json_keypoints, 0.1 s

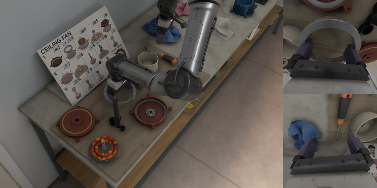R 60 -56 137, 0 0 -100, 67 74 0, 94. L 372 214 88, 0 0 -100, 83 56 0, 92. Base. Camera 525 1046 1105, -18 -60 -78, -96 29 0
{"right": {"points": [60.5, -55.5, 257.4, 22.1, -98.1, 137.6, 98.3, -13.3, 137.3]}, "left": {"points": [371.1, 214.1, 207.6, 417.7, 245.8, 87.9, 325.4, 182.6, 87.4]}, "base": [0.0, 0.0, 0.000]}

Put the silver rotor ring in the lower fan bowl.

{"right": {"points": [60.6, -55.3, 257.4, 22.3, -98.0, 137.5, 98.5, -13.2, 137.2]}, "left": {"points": [333.0, 249.0, 210.6, 380.1, 281.2, 90.7, 286.3, 217.0, 90.6]}, "base": [-0.2, -0.1, 0.000]}
